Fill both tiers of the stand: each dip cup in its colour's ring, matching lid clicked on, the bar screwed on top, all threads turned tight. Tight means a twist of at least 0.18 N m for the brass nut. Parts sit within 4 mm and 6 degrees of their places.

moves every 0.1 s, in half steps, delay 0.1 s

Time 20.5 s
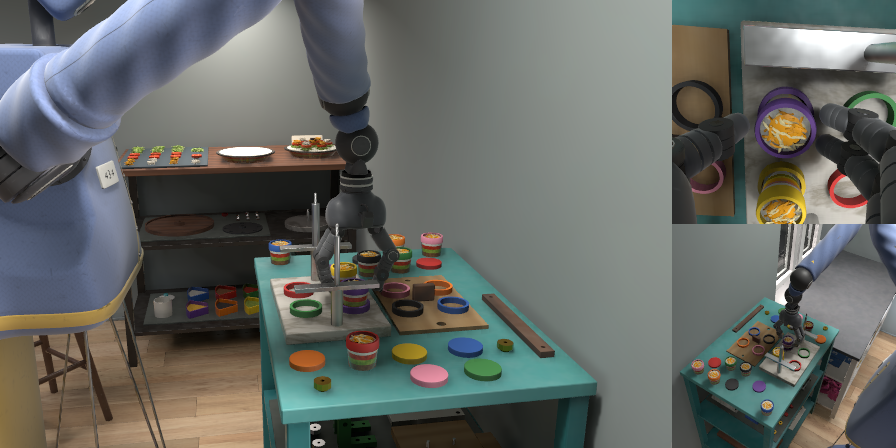C516 R509612549500600499402500482062t500457676i515542678m485542678e490466458

R479414487500494500500e451452469
R471404480500490500500e443452457
R465404473500486500500e436454453
R464404469500484500500e431458447
R465406461499484502500e429462442
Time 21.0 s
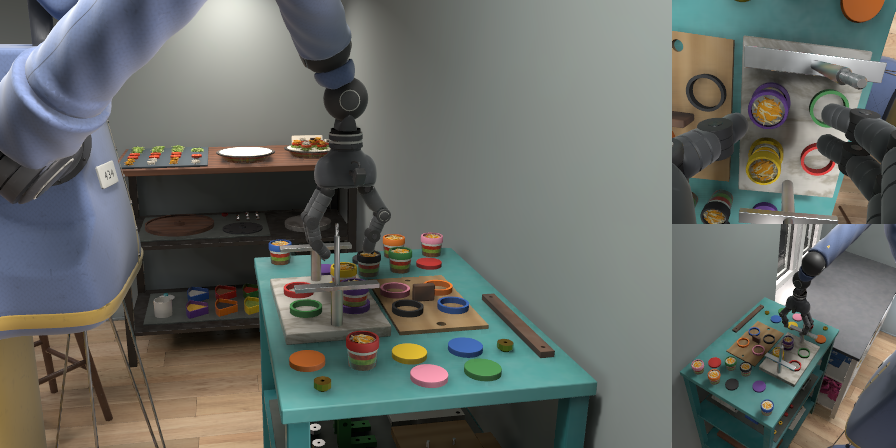C516 R503588543501600500404501473064t500456676i515542678m485542678e474452447

R471420444499484502500e426474431
R480442428499482502500e435496419
R497486416499482502500e473546406
R512530415499482502500e500570413
R526566424499482502500e511568436
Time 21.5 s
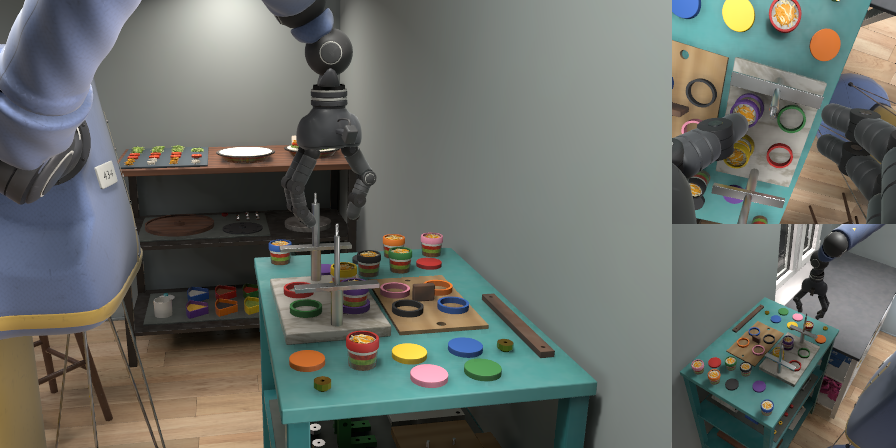C516 R498575525500600501410501457064t500456676i515542678m485542678e461456425

R530578438498482499500
R528584448498482499500
R529588453498484499500e525558470
R528588455498486499500e525556477
R526580460499488497500
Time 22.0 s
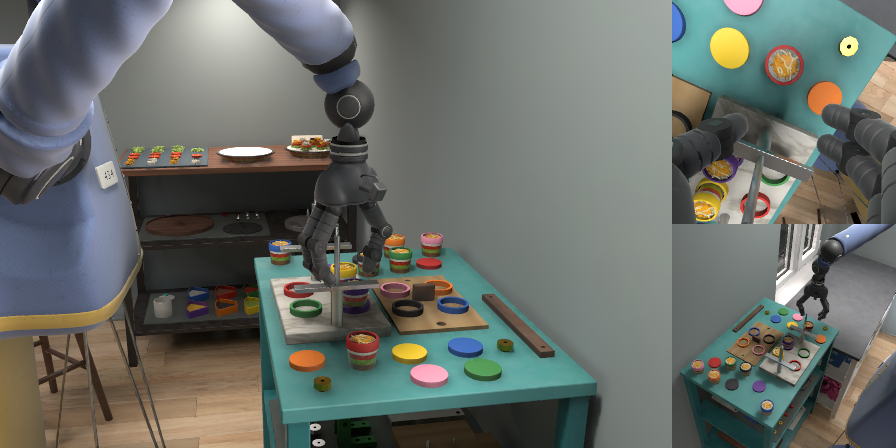C516 R507597509499600501417500444064t500456676i515542678m485542678e466471416

R521562469501490498500e517562470
R513540481e515562469
R505518491499498497500e509542480
hold
hold
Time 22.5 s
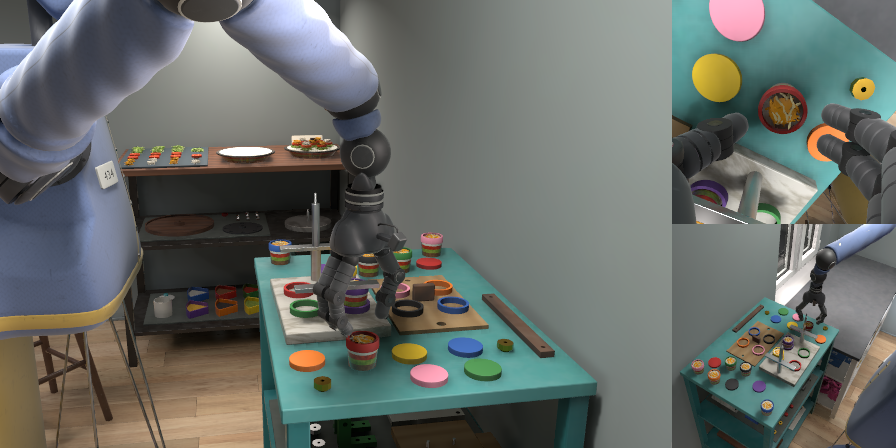C516 R511610503500600501421500439064t500456676i515542678m485542678e469482411

hold
R499514502e509532486
R502530501e518556483
R501538498
R499536502t500504500i500496500m500496500
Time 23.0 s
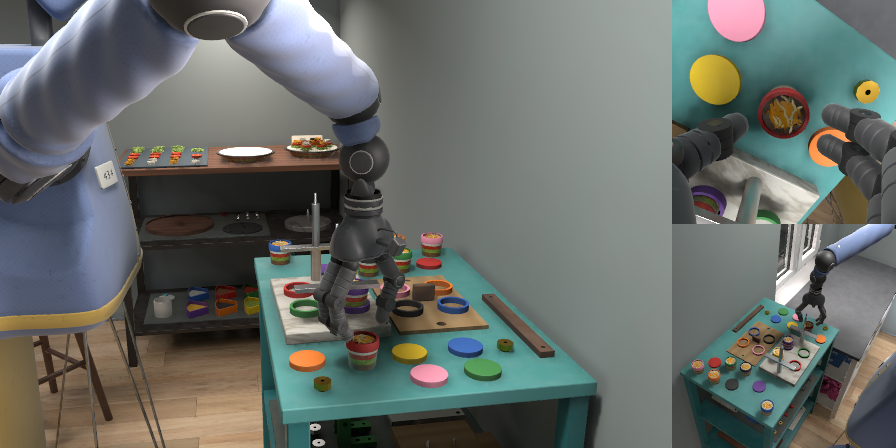C516 R511614503500600501421500439064t500456676i515542678m485542678e472489410

R497528503t500505500i500495500m500495500
R497518503t500505500
R497508501t500505500i500495500m500495500
Rt500505500i500495500m500495500
Rt500505500i500495500m500495500
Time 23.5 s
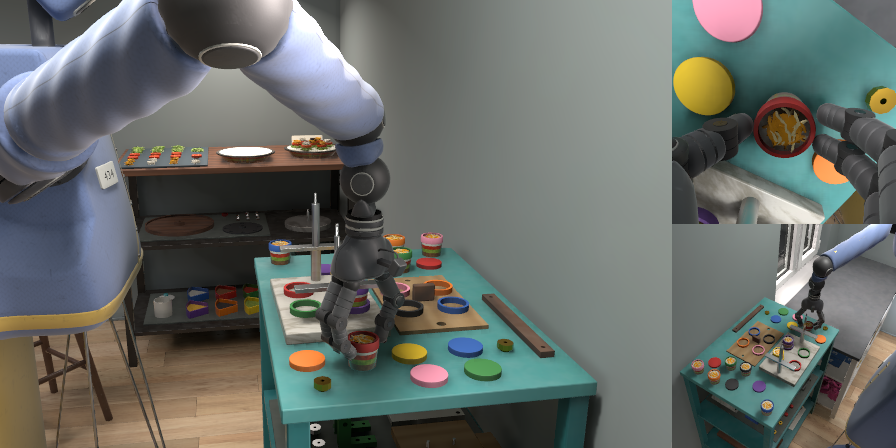C516 R511620503500600501421500439052t500462677i515537678m485536678e474492410

Rt500505500i500495500m500495500
Rt500499500i500495500m500501500
Rt500502500i500499500m500498500
R497494501t500506498i500497499m500496499
R499478504t500511497i500495498m500493498
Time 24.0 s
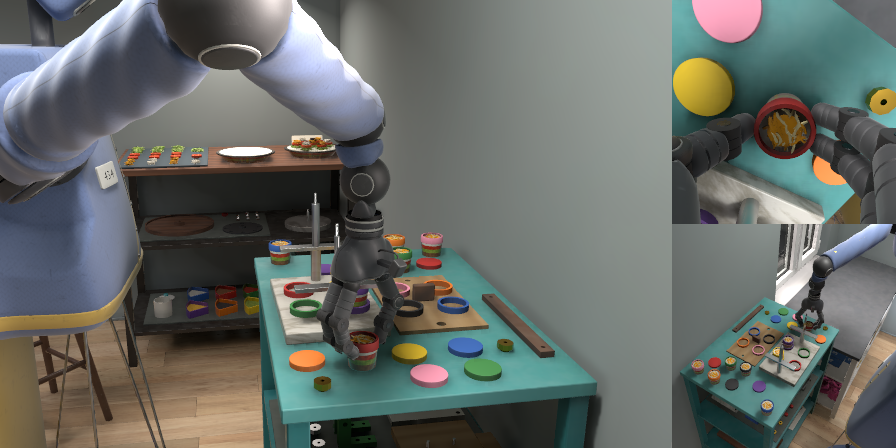C516 R511620503500600501421500439046t500465677i515533678m485534678e474491410

R498456506
R494428511t500509498i500493499m500493499e478466497
R490406516e472452501
R486394523e473448506
R487392527e474450508
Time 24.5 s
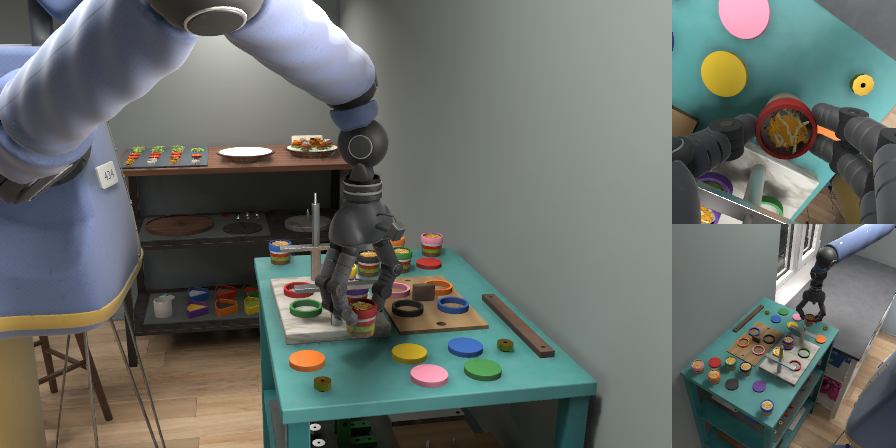C516 R510601506500600501421501439044t500467676i515533678m485533678e468481410

R488390530e473448510
R486390529e472448514
R485392531e473448516
R483394538e478448522
R476402551e485448531
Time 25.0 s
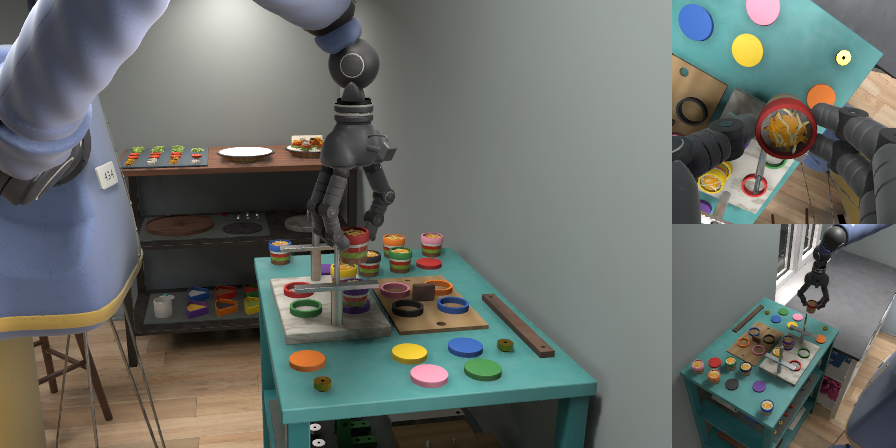C516 R507572514500600501421501439044t500467676i515533678m485533678e461466416

R472414564e490446541
R463442583e488432559
R458474593501498503500e500440568
R454508596e527470564
R458538591e549496561
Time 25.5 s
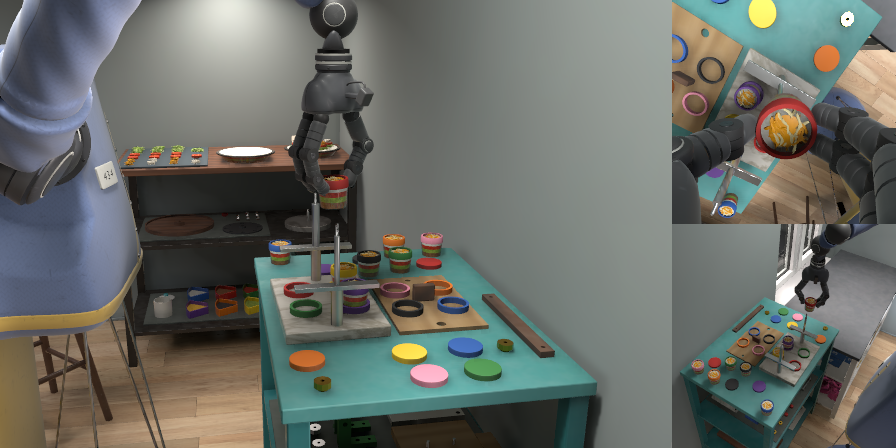C516 R497560535500600500422500438044t500467676i515533678m485533678e462450433

R464562581e558514558
R467578571e563526557
R469586566e567534557
R471592560e571540558
R474592557503498499500e569544559
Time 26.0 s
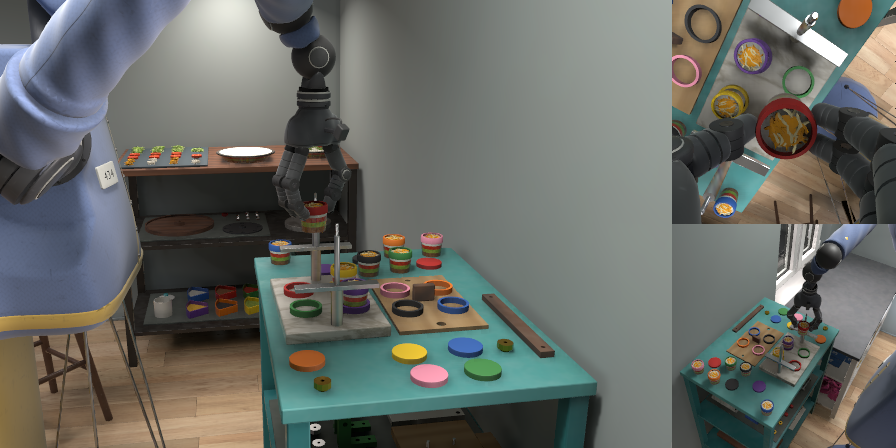C516 R489581554499600500421500438044t500467676i515533678m485533678e478454452

R472594556e569548566
R473592554e566550567
R476586551
R481566538e553560541
R485544525e539552522
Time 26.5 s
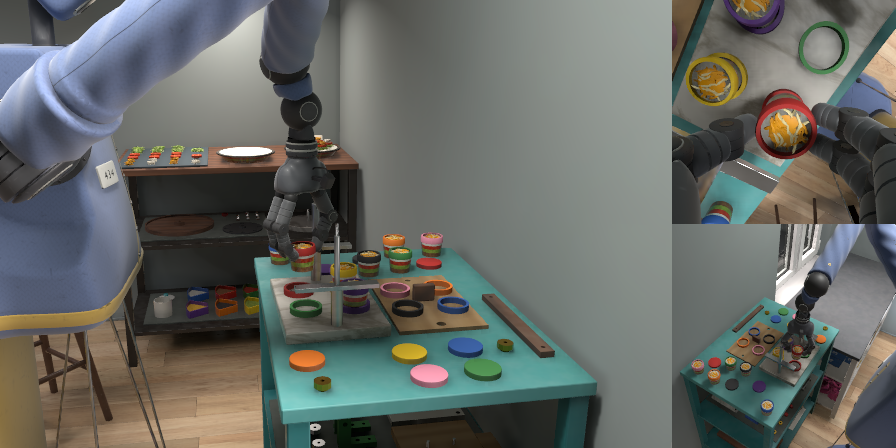C516 R483604567499600501422500437044t500467676i515533678m485533678e495466471

R492520512
hold
hold
hold
R497510501499500502500
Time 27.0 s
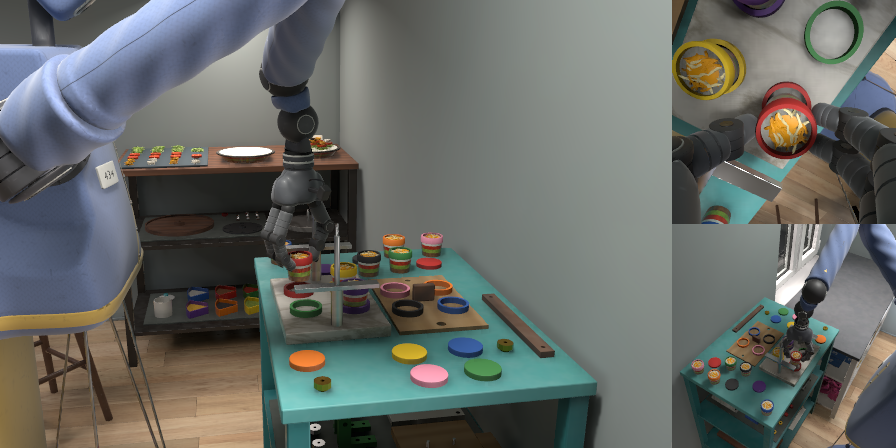C516 R482606569500600501422501437044t500467676i515533678m485533678e497470472

R497522501499500504500
R497526503499500504500
R497524503
R496520501
R496514501
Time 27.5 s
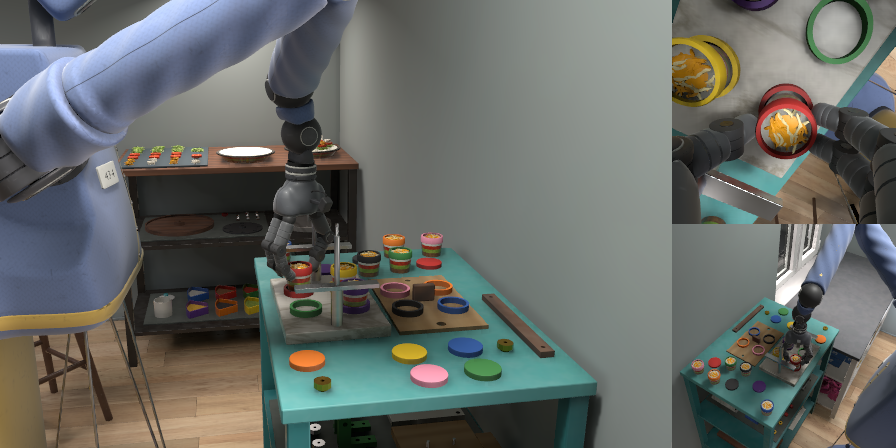C516 R482613569497600501422498437044t500467676i515533678m485533678e501475474

R497506501
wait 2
Rt500506499i500495499m500495499
R497496501t500502500i500498500m500498500
Rt500499500i500501500m500501500
Rt500498500i500502500m500502500
Rt500497500i500504500m500504500
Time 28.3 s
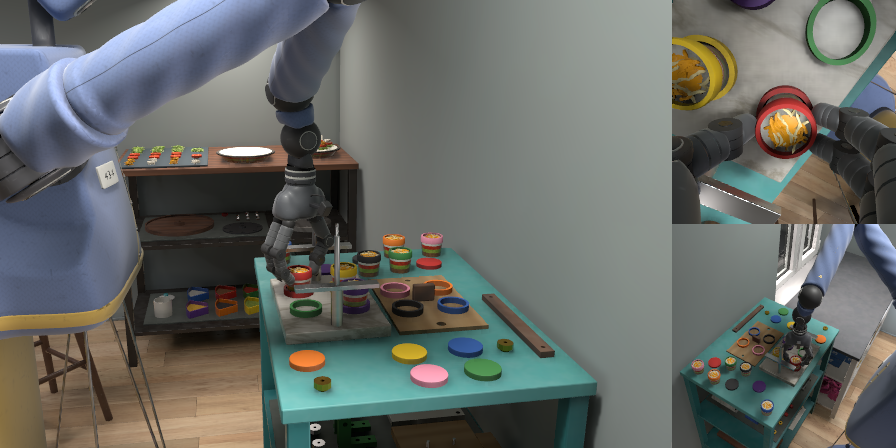C516 R482614568497600501422498437048t500464676i515535678m485535678e501476474

Rt500496500i500504500m500504500
Rt500495500i500505500m500505500
Ri500504500
Rt500497500
R499496502t500496500i500503500m500503500
R499482502t500497500i500503500
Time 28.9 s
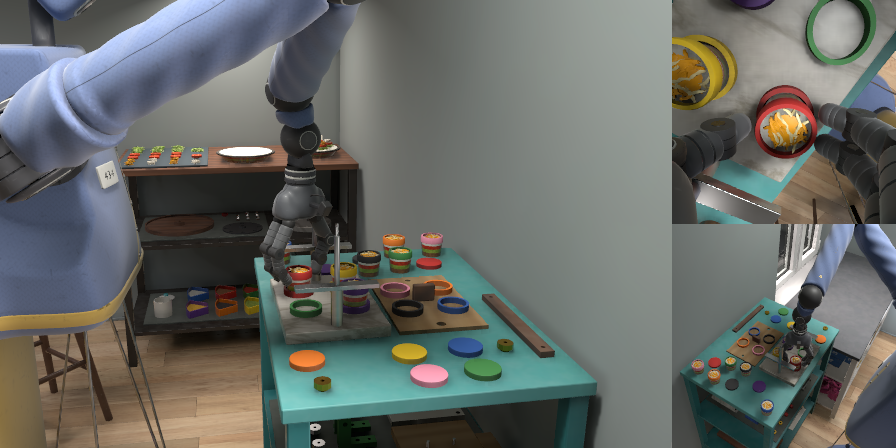C516 R482614568497600501422498437060t500458676i515540678m485540678e501475474

R502466505e484476492
R523452512
R548448521
R571454526
R586462533497504501500e497490514
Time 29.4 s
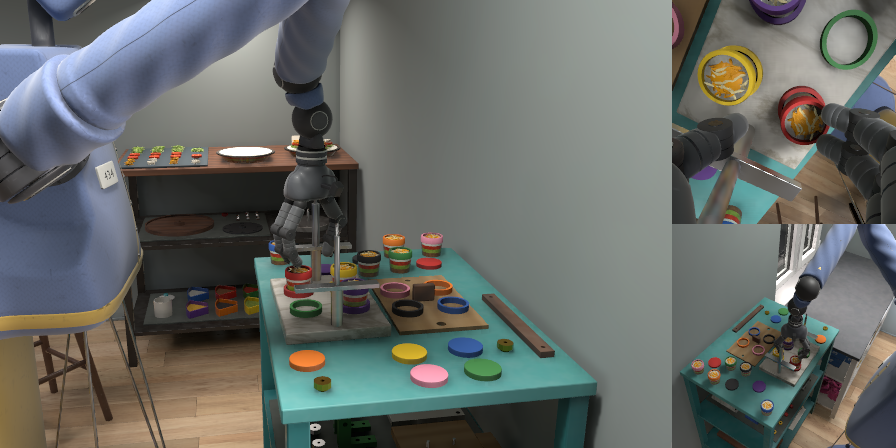C516 R491603572497600501422498437063t500456676i515542678m485542678e497469473

R589468537498518499500e501492522
R586468538501536498500e505500523
R583472541501554498500
R579480546499564497500
R567496557499568496500
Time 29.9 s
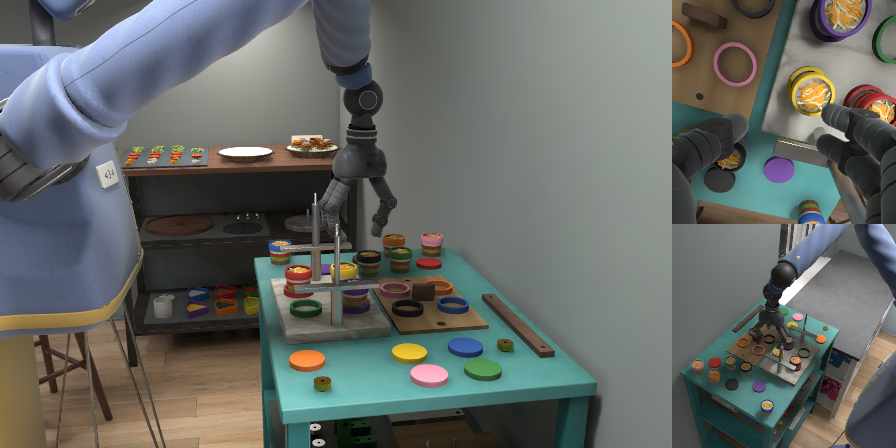C516 R515596582497600501405497470063t500456676i515542678m485542678e499470481

R554510565499568496500e526532555
R542520569499568496500e527536564
R537524572499568496500e528542567
R536530575499568496500e529548569
R536534575499566496500e526550572
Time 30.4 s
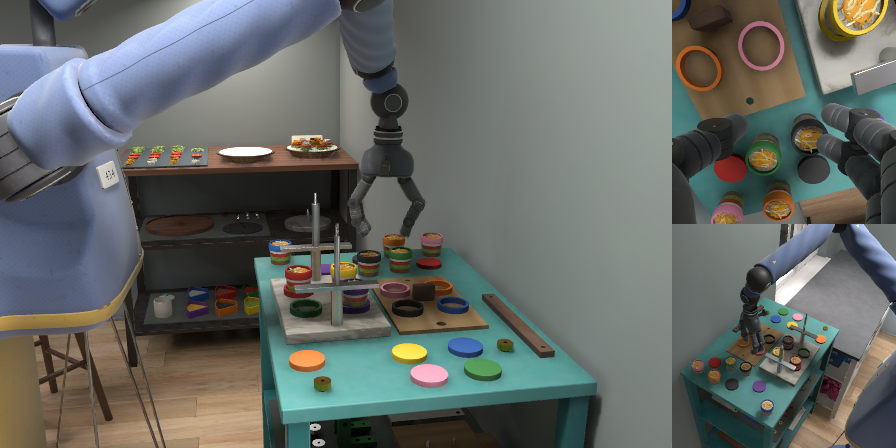C516 R528601600499600501405499533064t500456676i515542678m485542678e506480498

R534534575499562497500e524552574
R531532572501556498500e519550570
R525524557501540498500
R514514539501524498500
R506504519501512498500
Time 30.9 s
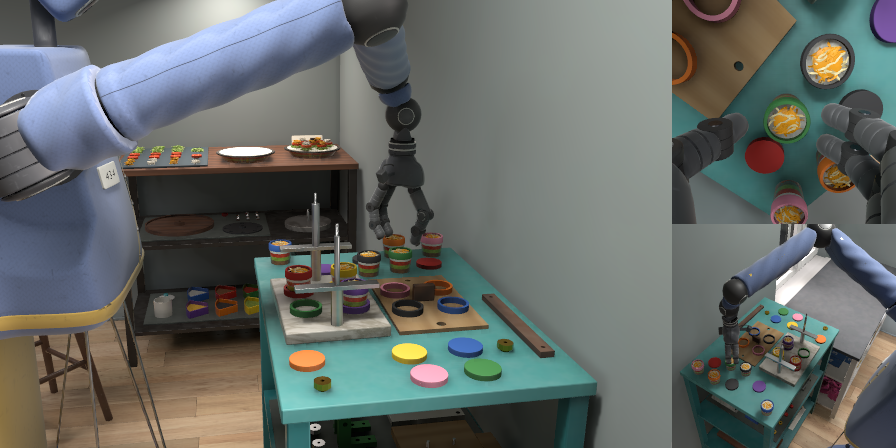C516 R536609616499600500429500570064t500456676i515542678m485542678e510490515

hold
R497498501
hold
R499502504
R499514502
